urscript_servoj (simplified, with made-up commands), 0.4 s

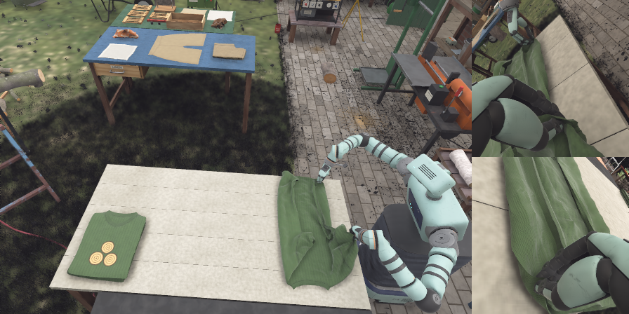R joints 76 74 -39 105 108 -78 23, 608 -213 23, 0 -1 -100, 70 71 -1, 0, tips 15 37 102, 18 46 104, 7 46 104. L joints 81 79 -34 111 137 -89 4, 527 190 94, 1 0 -100, -27 96 0, 0, tips 15 -41 101, 19 -48 105, 7 -46 104. Torso joints 75. Base. Camera 1108 909 1372, 1 -69 -73, -100 -6 4
right: servoj([1.3301, 1.2850, -0.6824, 1.8239, 1.8899, -1.3565, 0.4051])
right: rq_move(255)
right: set_thumb([0.015, 0.037, 0.102])
right: set_index([0.018, 0.046, 0.104])
right: set_middle([0.007, 0.046, 0.104])
left: servoj([1.4070, 1.3768, -0.5857, 1.9356, 2.3866, -1.5482, 0.0716])
left: rq_move(255)
left: set_thumb([0.015, -0.041, 0.101])
left: set_index([0.019, -0.048, 0.105])
left: set_middle([0.007, -0.046, 0.104])
set_torso([0.075])
set_base([0.000, 0.000, 0.0000])

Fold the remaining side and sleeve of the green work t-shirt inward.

right: servoj([1.3175, 1.2982, -0.6738, 1.8211, 1.9010, -1.3517, 0.3855])
right: set_thumb([0.018, 0.069, 0.081])
right: set_index([0.016, 0.023, 0.091])
right: set_middle([0.004, 0.034, 0.098])
left: servoj([1.3030, 1.5044, -0.5195, 2.0906, 2.3894, -1.4476, 0.0954])
left: set_thumb([0.018, -0.068, 0.082])
left: set_index([0.016, -0.023, 0.091])
left: set_middle([0.004, -0.035, 0.098])
